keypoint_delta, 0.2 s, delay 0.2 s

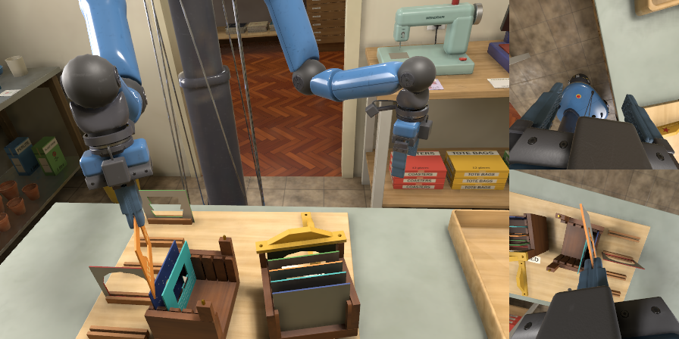R -238 396 467, 6 98 -21, -96 0 -28, 1. L 313 554 785, 0 100 0, -56 0 -83, 94. Base. Camera 675, -6 57 82, 99 11 0

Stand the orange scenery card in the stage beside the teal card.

R550512518483501493491501506 L500500500 B500500500
